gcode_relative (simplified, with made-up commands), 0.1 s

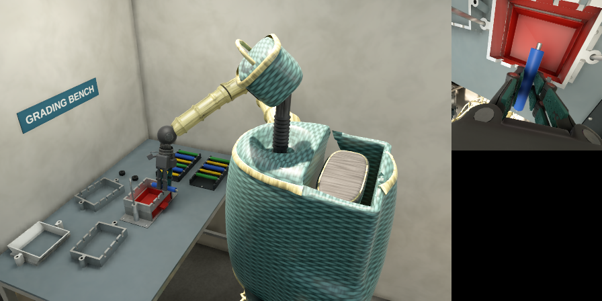R 647 -243 123, -2 29 -96, 5 -96 -29, 21. Base. Camera -201 869 1084, 38 -78 -50, -90 -43 -1

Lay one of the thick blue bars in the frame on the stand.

G91 G1 X13.7 Y18.0 Z0.5 A1.3 B0.4 C0.1 S15.0
